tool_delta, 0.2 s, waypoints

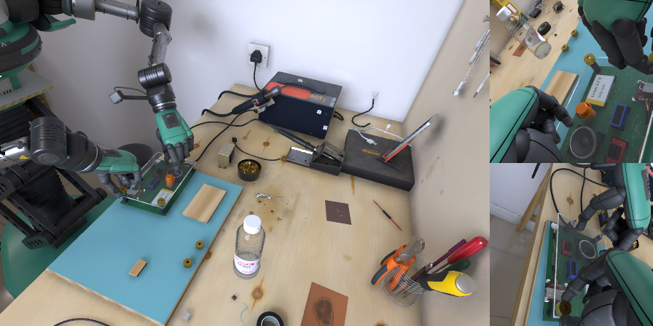R -248 494 476, 0 100 -1, 63 0 77, 5, tips 10 32 125, 19 59 126, 6 45 75, -10 41 66, -22 40 59. L -155 497 580, 0 100 -1, -54 1 84, 32, tips 15 -14 124, 15 -79 125, 6 -43 74, -10 -40 66, -22 -39 60. Base. Camera 558, 5 64 77, 100 -7 0

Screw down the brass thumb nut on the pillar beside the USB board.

R500500500500500500495t507506498i498494498m500499499r500500500l500500500 L499502507498500500500t500499500i500500500m500500500r500500500l501500500 B500500500
